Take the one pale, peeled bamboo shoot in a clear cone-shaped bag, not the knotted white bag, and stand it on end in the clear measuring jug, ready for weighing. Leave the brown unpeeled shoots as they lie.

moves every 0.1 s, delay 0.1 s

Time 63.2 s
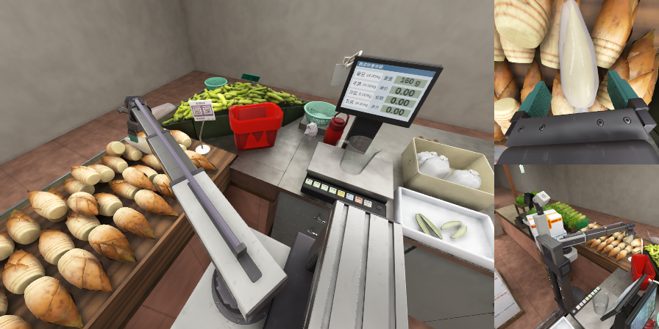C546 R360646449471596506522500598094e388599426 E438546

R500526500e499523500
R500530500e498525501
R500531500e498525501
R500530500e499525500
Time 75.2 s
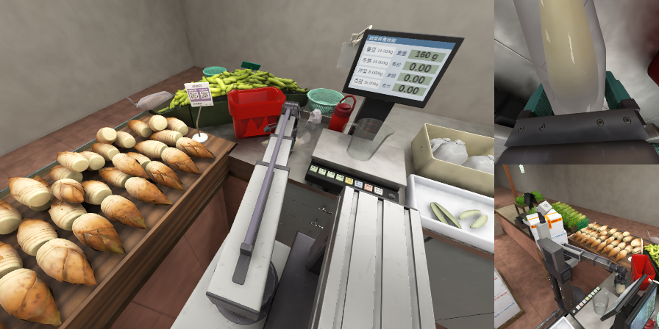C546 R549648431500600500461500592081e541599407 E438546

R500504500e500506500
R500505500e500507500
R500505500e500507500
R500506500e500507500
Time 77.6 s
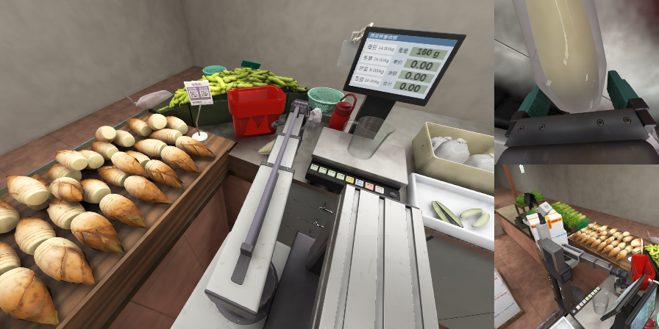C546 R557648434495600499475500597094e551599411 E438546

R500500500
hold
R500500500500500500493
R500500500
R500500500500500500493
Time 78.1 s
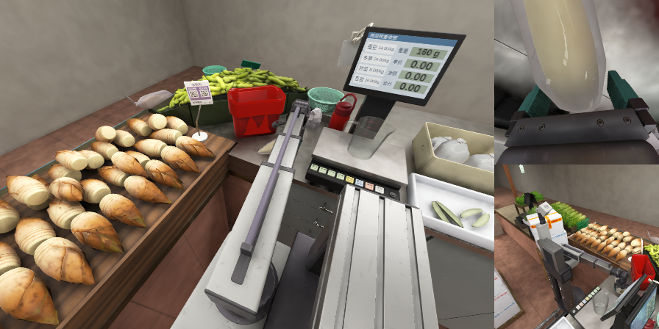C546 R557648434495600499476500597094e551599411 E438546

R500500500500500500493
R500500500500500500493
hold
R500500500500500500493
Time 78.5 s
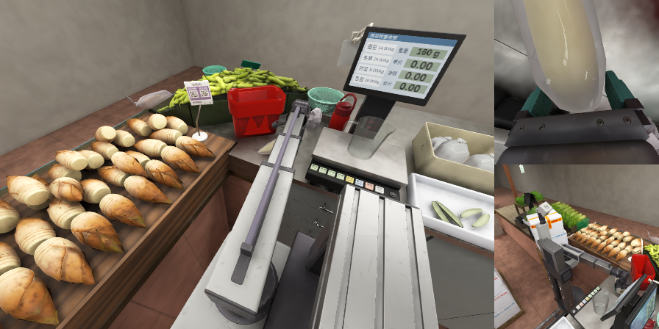C546 R557648434495600499476500597083e551599411 E438546

R500500500500500500493
hold
hold
R500500500500500500493
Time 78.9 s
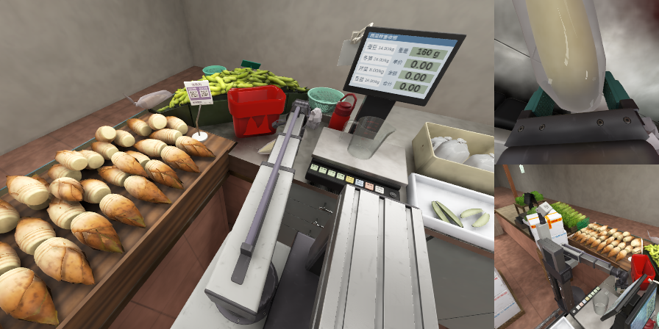C546 R557648434495600499476500597079e551599411 E438546

hold
R500500500500500500493
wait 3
R500496500e499496500
R500491500e500491500
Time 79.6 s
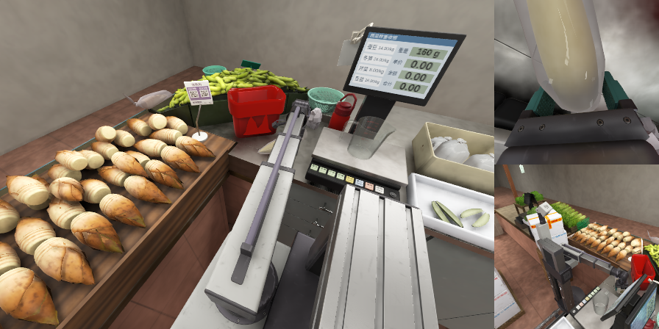C546 R557648434495600499476500597077e551599411 E438546

R500485500e500485500
R500480500e500481500
R500474500e501477500
R500470500e501475500
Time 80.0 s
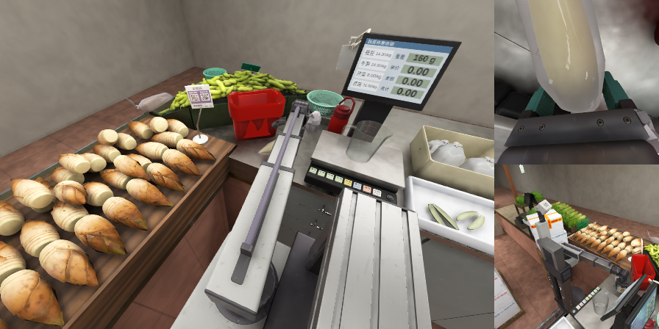C546 R558648434495600499476500597077e551600411 E438546

R500467499e501475500
R500467500e501475500
R500467500e500476500
R500468500e500476500
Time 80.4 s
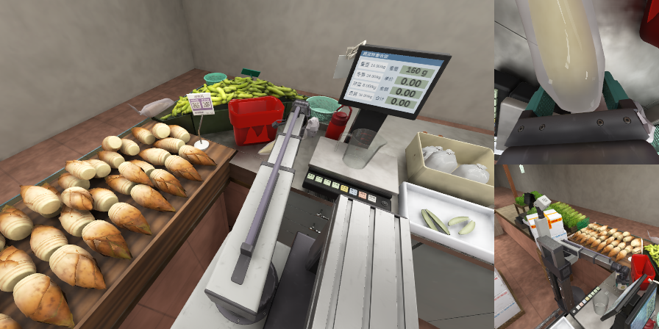C546 R558648434495600499476500597077e551600411 E438546

R500468499e500476499
R500466499e500476499
R500466500e500476500
R499466500e500475500
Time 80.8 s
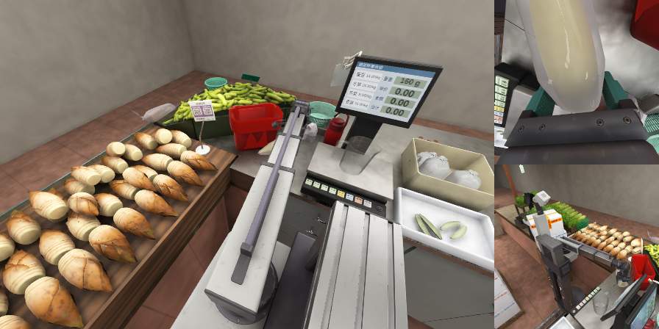C546 R558648434495600499476500597077e551600411 E438546

R499467500e500476500
R500467499e500476499
R500468500e501476500
R500467500e501476500
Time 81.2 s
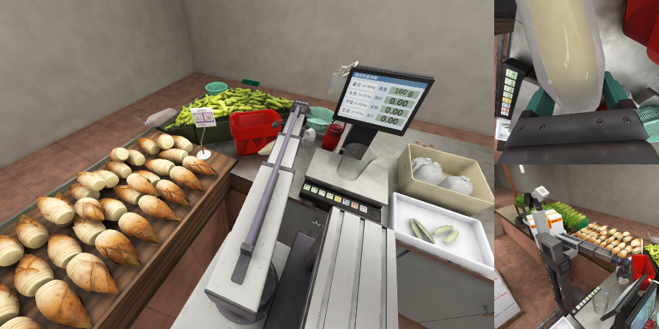C546 R558648434495600499476500597077e551600411 E438546

R500467500e500476500
R500467499e500476499
R500468499e500476499
R500467500e500476500
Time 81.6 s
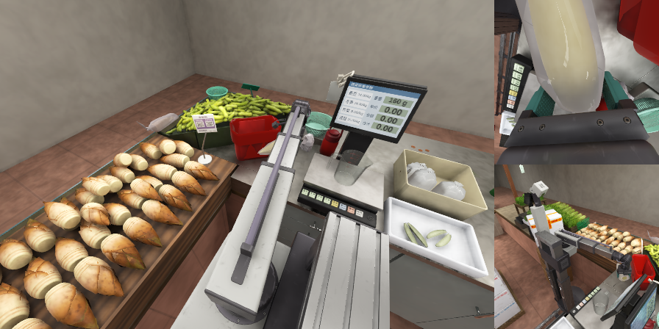C546 R558648434495600499476500597077e551600411 E438546

R500467500e500476500
R500468500e500476500
R500471499e500476499
R500476500e500478499
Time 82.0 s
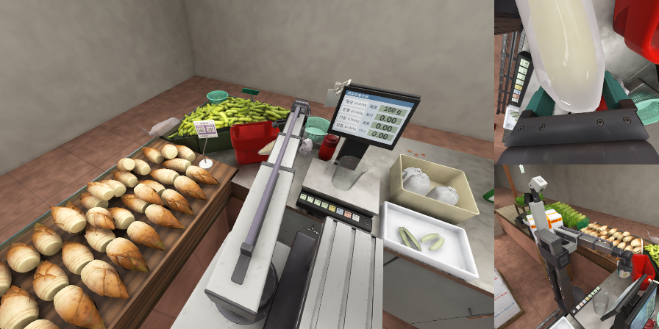C546 R558648434495600499476500597077e551600411 E438546

R500483500e500485500
Re500494500
hold
hold
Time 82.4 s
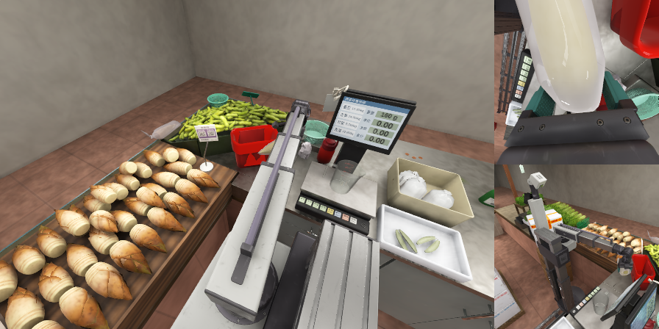C546 R558648434495600499476500597077e551599411 E438546

hold
R504500493502500496500
R510499487504500492500
R516498480505500487500
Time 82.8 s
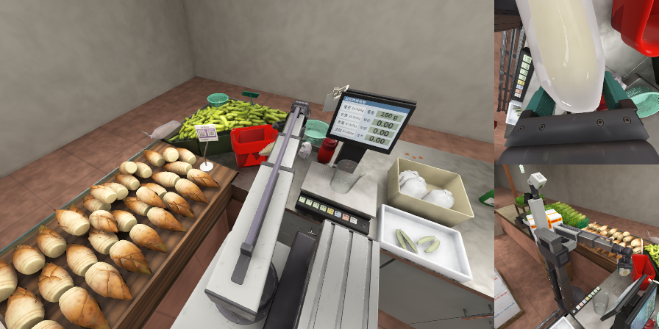C546 R559648432499600500476499597077e551599410 E438546

R520497477506500483500
R522495476507499481500
R523492476507499481500
R524489476507500481500
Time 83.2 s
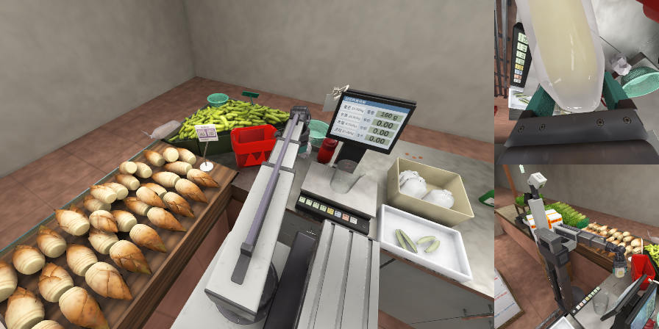C546 R567647424522597509475497597077e547599398 E438546

R525487477507500481500
R526486478507500481500
R526484479507500481492
R526481479508500481500
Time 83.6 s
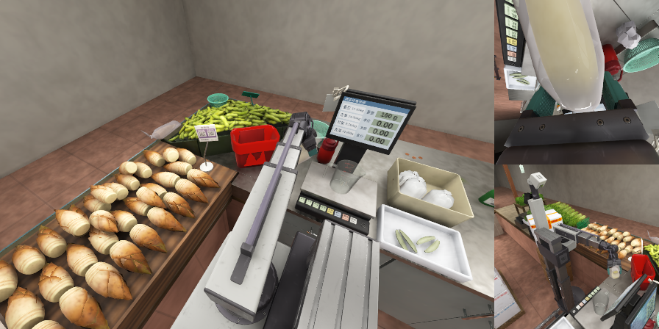C546 R576642415546587517474495596077e545599385 E438546

R526479480508499480500
R526477480507499480500
R527475481507500480500
R527473482507500481500
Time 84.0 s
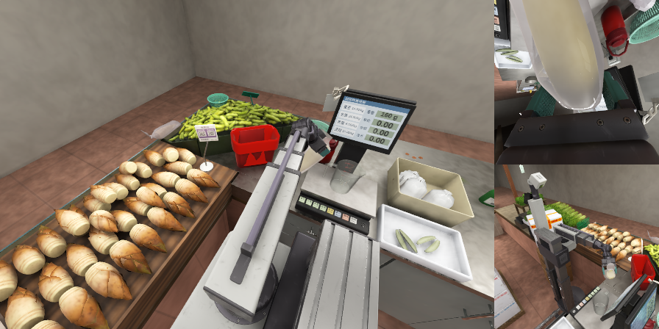C546 R587633407567570526471493595076e544599373 E438546

R528471483508500481500
R529469484508500480500
R531468485507500480500
R534467487507500480500
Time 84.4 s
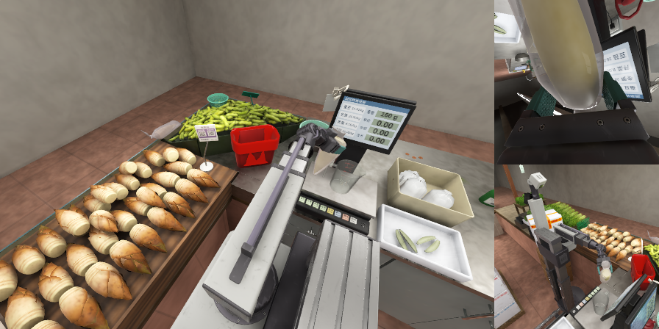C546 R598622401582547532469491595075e545599364 E438546

R537466490507500480500
R544466493507500481500
R547468496507500482500
R543476500505500487500
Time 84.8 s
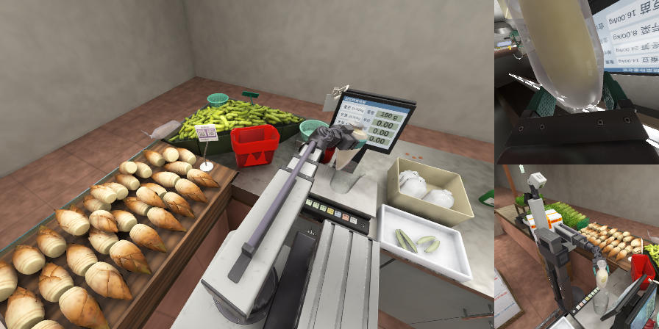C546 R613610397591522535466491594075e553599359 E438546

R533486503503500492500
R518493503
R507497501
hold
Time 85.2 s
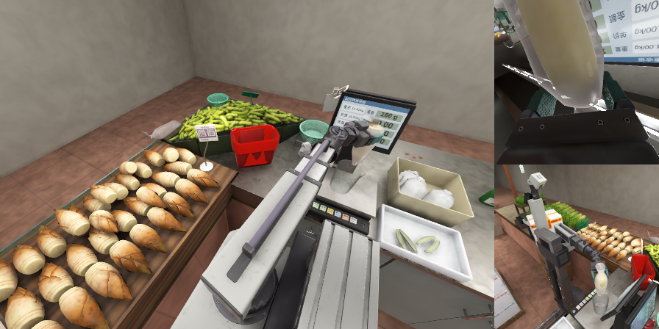C546 R625605398593512536465491593075e564599360 E438546

R500499499
hold
R500499500500500499500
hold
R500502500e500505500
R500508500e500511500
R500516500e500517499
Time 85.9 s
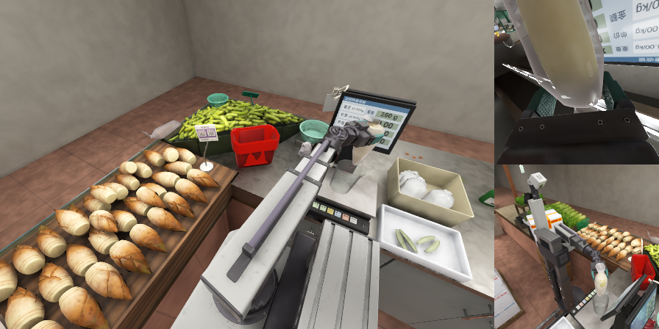C546 R625605398593511536465491593075e564599360 E438546

R499522499e500521499
R499528499e500524499
R500530500e500525500
R500529500501500499500e501524500
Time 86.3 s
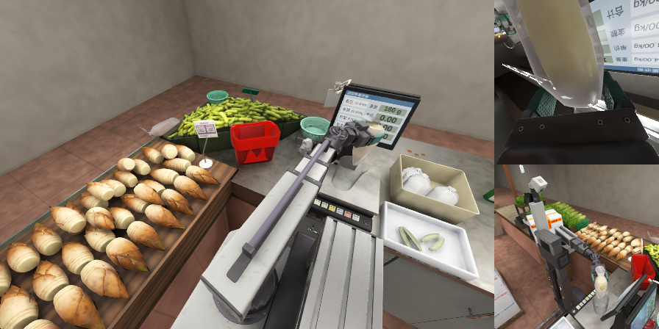C546 R625605398593512536465491593075e564599360 E438546

R500526500e500524500
R499526499e500524499
R500527500e500524500
R500526500e500524500
